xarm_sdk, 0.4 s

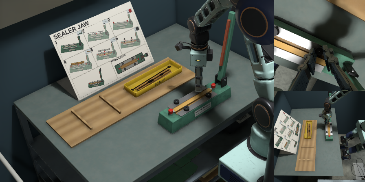R 461 -106 87, 0 -1 -100, 65 -76 0, 20. Base. Camera -523 875 1151, 65 -45 -61, -61 -79 -8
arm.set_servo_cartesian([461.0, -106.4, 87.5, 179.7, 0.2, 40.7])
arm.set_gripper_position(123)
base.move(0.0, 0.0, 0.0)

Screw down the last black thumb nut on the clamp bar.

arm.set_servo_cartesian([461.0, -106.4, 87.5, 179.8, 0.2, -12.5])
arm.set_gripper_position(60)
base.move(0.1, 0.0, 0.0)
